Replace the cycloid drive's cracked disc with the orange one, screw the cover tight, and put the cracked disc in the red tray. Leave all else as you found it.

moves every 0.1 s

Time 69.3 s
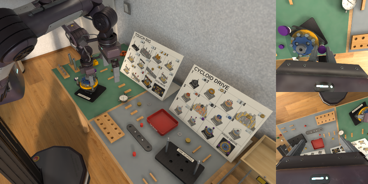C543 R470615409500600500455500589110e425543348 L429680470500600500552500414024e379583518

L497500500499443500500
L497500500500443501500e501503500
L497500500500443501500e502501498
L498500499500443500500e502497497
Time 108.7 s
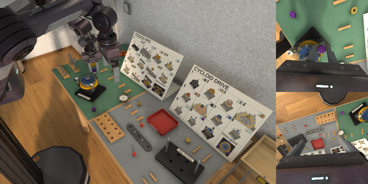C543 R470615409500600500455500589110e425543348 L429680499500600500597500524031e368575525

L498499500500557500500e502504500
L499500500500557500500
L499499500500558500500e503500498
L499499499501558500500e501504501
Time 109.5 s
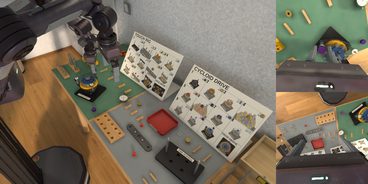C543 R470615409500600500455500589110e425543348 L429680499500600501494501400031e368574525

L499499499500558500500
L499500500500557500500e502501499
L499499500500557500500e502502500
L498500500500557500500e502504500
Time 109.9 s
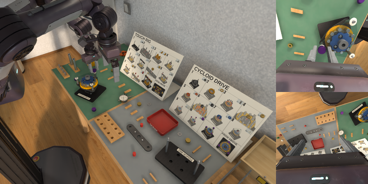C543 R470615409500600500455500589110e425543348 L429680499500600500420500440031e367575525

L499499500501558500500e503501498
L499499500501558500500e503501498
L499499500500553500469
L498500500500533500500
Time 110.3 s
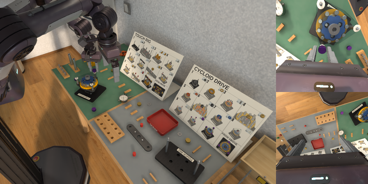C543 R470615409500600500455500589110e425543348 L429680499500600500401500516031e368574525

L499499499
hold
L499499500500500500500
hold
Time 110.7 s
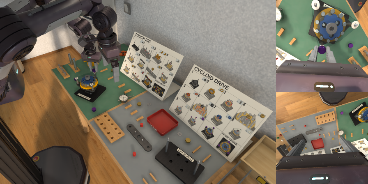C543 R470615409500600500455500589110e425543348 L428680499500600500402500521024e368574525

hold
hold
L500499500500476500500
L500499500500451500500
L500499500499443499500
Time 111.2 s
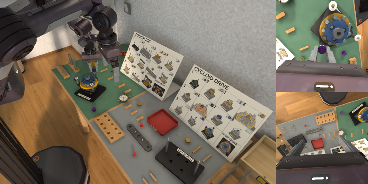C543 R470615409500600500455500589110e425543348 L429680499500600500403500474024e367576526

L499499500500442499500
L499499500500442499500
L499499500500443499500e500512503
L499499499500442499500
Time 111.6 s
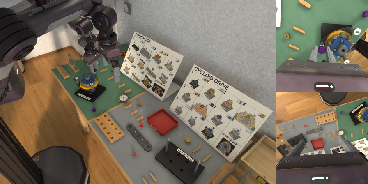C543 R470615409500600500455500589110e425543348 L429680499500600500458500409024e366582528

L499499499500442499500
L498499499500443499500e501503500
L498499499500443499500e501498499
L498499498500443500500e502501499
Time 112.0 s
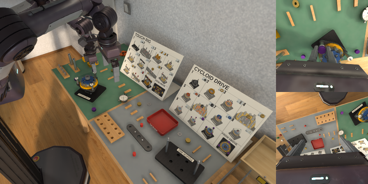C543 R470615409500600500455500589110e425543348 L429680500501600501544500410024e366584529

L498499498499443500500e503501498
L498499498499443500500e503500498
L499499498500443500500e503499498
L499499498499442499500e502502499
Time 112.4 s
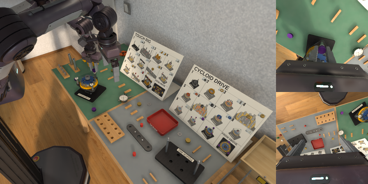C543 R470615409500600500455500589110e425543348 L429680500500600501597500476024e366584529

L499499497499442499500e501499499
L499499497499443499500
L500499497499443499500e502502499
L500499497499443499500e503500498
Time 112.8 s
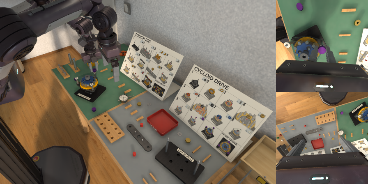C543 R470614410500600500455500589110e425543348 L428679500500600500580500559024e366584529

L500499498500443499500e503500498
L500499498500442499500e502502499
L501499498500443499500e502502499
L501499498500443499500e503500498
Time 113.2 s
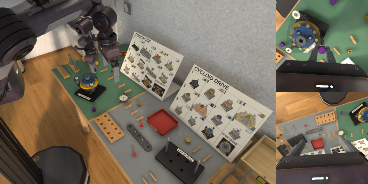C543 R470615409500600500455500589110e425543348 L428679500500600500517500599024e366584529

L501499498500446499514
L501499499500467499507
L501499499500489499500
hold
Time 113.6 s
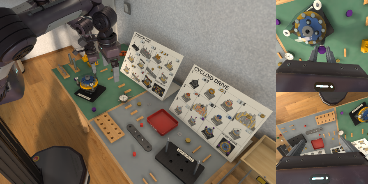C543 R470615409500600500455500589110e425543348 L428679499500600500465500594028e366586529

hold
hold
hold
hold
hold
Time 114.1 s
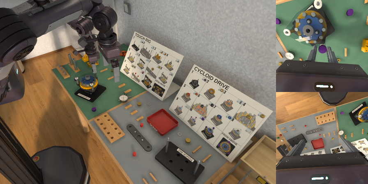C543 R470615409500600500455500589110e425543348 L429679499500600500466500594031e366586529

hold
L498500500
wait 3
L499499499500524500500e502491497
L499499499500549500500
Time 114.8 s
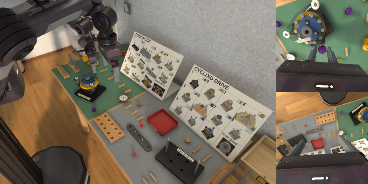C543 R470615409500600500455500589110e425543348 L428680499500600500480500598031e366584529

L499498500500557500500
L499499500500557500500e504489495
L499500500501557500500
L499499499501557500500
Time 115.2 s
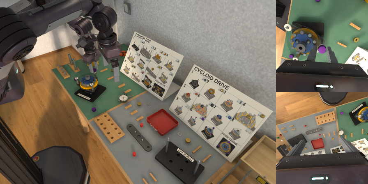C543 R470614409500600500455500589110e425543348 L428679499500600500562500578031e367579527

L499499499500558500500e504488493
L499499500500558500500
L499499500500557500500e502496497
L499499500500557500500
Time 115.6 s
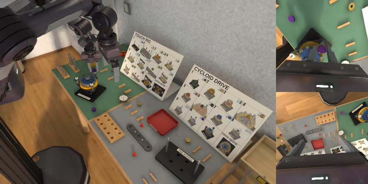C543 R470615409500600500455500589110e425543348 L428679499500600500599500513031e367575525

L498500500500557500500e501501500
L499499500500557500500e501504501
L499500500500558500500e502501499
L499499500500558500500e502501499
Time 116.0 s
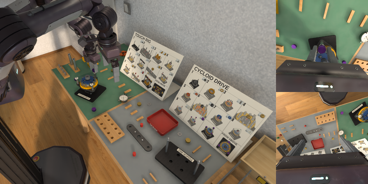C543 R470615409500600500455500589110e425543348 L429680499500600500565500424031e367575525

L499499499500557500500
L499499500500557499500e501503500
L499499500500558499500
L498500500501557500500e502503500
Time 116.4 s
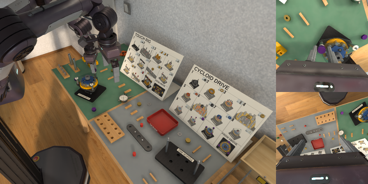C543 R470615409500600500455500589110e425544348 L428679499500600500484500401031e367574525

L499499500501558500500
L498500500500557500500e501502500
L499499499500557500500
L499499499500557500500e503503499
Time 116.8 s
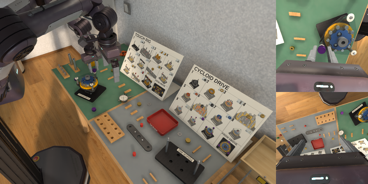C543 R470615409500600500455500589110e425543348 L428680499500600500414500449031e367574525

L499499500500558500500
L498500500500554500469
L499499500501533500500
L499499500501511500500
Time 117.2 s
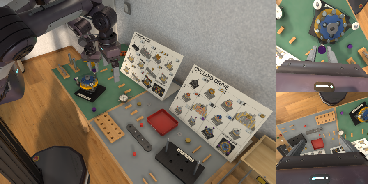C543 R470615409500600500455500589110e425543348 L428679499500600500402500519031e368572524

hold
hold
hold
hold
hold
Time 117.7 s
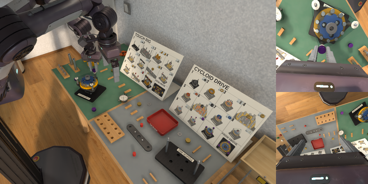C543 R470615409500600500455500589110e425543348 L428679499500600501402500521024e368572524

L499499500500476500500
L499499500499451500500
L499499500499443499500
L499499500500443499500
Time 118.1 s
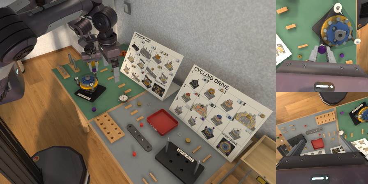C543 R470615409500600500455500589110e425543348 L429679499500600500407500463024e367576526

L498499500500443500500
L498499499500442500500
L498499499500443499500e500509502
L498499499500443499500
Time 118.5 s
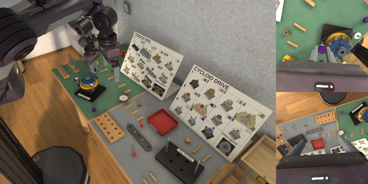C543 R470615409500600500455500589110e425543348 L429679499500600500469500405024e366582528

L498499499500443500500
L498500499500442500500e503504499
L498500499499443500500
L498500498499443500500e503500498
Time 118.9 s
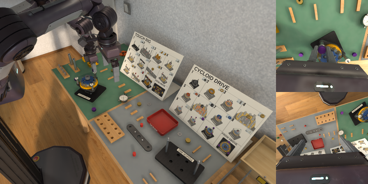C543 R470614409500600500455500589110e425543348 L429679500501600501543500410024e365584529

L498499498500442500500e503499498
L498499498499443500500e502498498
L498499498499443500500e501499499
L498499498500442500500e502502499
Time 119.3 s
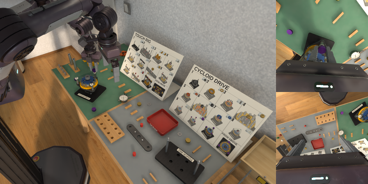C543 R470615409500600500455500589110e425544348 L428679500500600500599500487024e366583529

L499499498500443499500e502501499
L499499498499443499500
L499499498499442499500e502501499
L499499498499443499500
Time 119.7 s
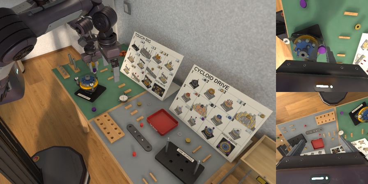C543 R470614409500600500455500589110e425543348 L428679500500600500573500568024e365584529

L499499498500443500500e503499498
L499500499500442500500e504499497
L500500499500442499500e503501498
L500499499499446499500e501499499
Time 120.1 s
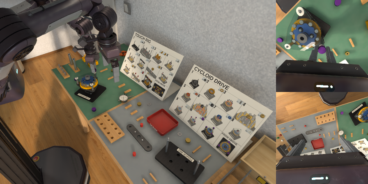C543 R470615409500600500455500589110e425543348 L428679499500600501494499600024e366584529

L500498499499467500500
L499497499500489500500
L499496499
L499495499
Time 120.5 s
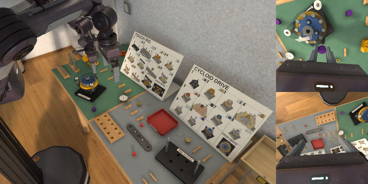C543 R470615409500600500455500589110e425543348 L428678499500600500466500594024e366583529

hold
hold
hold
L499490501
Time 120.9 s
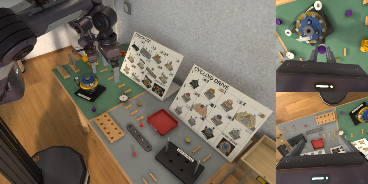C543 R470615409500600500455500589110e425543348 L428678499500600500466500594024e365583529

L500481501500502500500
L500481503500514500500
L500487505500529500500
L502493508500542500500e501488496
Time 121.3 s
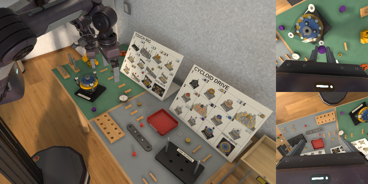C543 R470615409500600500455500589110e425543348 L429671500500600500488500599024e364579529

L503498509500551500500e503487494
L503499510501554500500
L503500509501555500500
L503501509500556500500e504491494
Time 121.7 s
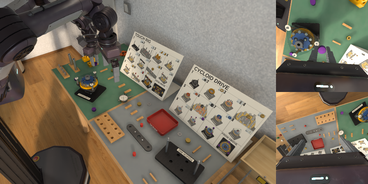C543 R470615409500600500455500589110e425543348 L431670505500600500563500578024e364574527

L502502509500556500500e505490493
L502502509501556500500e504499497
L502503509501556499500e504504499
L502505509500555500500e504505499
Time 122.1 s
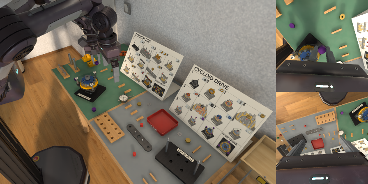C543 R470615409500600500455500589110e425543348 L432672509500600500600500503024e365572526

L502505508500555500500e504505499
L501506507501556500500e504507500
L502506506501554500500e504510501
L502508507500545500500
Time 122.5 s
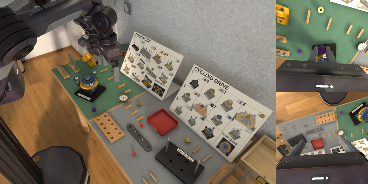C543 R470615409500600500455500589110e425543348 L433674512500600501576500435024e366575526

L502513508500533500500e505511500
L502525509500518499500e509520500
L502539509
L502547507e512532498
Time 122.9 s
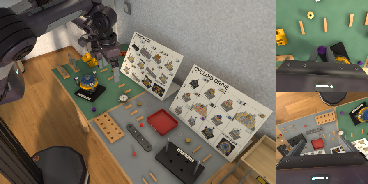C543 R470614409500600500455500589110e425543348 L435686516500600500544500410024e369582527

L501550503e511537498
L499545500
L499535499
L499524499
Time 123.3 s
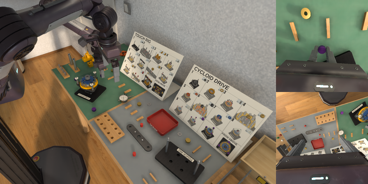C543 R470615409500600500455500589110e425543348 L436706517500600500544500410024e372595526

L499514499
hold
L499500500500500500500
hold
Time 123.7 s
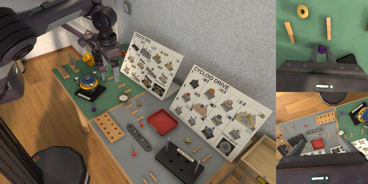C543 R470615409500600500455500589110e425543348 L436710517501600500544500410024e373598525

hold
L499500500500500500515
L499500500500500500511
hold
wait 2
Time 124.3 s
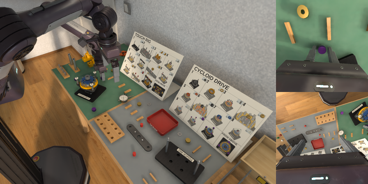C543 R470615409500600500455500589110e426543348 L436710517501600500544500410035e373598525

hold
hold
hold
hold
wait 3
